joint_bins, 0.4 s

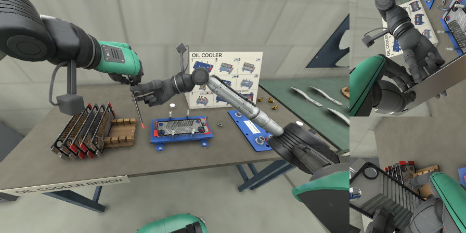R joints 56 42 -43 111 89 -54 105, 497 23 1072, -17 99 -2, 68 11 -72, 96, tips 15 -10 124, 24 103 125, 7 103 125, -10 41 66, -22 39 59. L joints 90 45 -62 124 66 -67 -17, 494 28 1121, 67 6 -74, -14 99 -4, 0, tips 15 -40 124, 24 -54 125, 6 -54 125, -10 -43 56, -22 -42 51. Torso joints 241. Base. Head -14 37. Camera 140 -21 1296, 69 -19 -70, -24 -97 3

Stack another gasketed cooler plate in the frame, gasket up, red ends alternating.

128 128 128 128 128 128 128 226 128 135 128 128 123 128 128 124 128 128 128 128 128 128 128 128 128 128 128 128 128 128 0 128 128 128 127 129 128 129 127 129 128 128 128 128 128 128 128 128 128 128 128 128
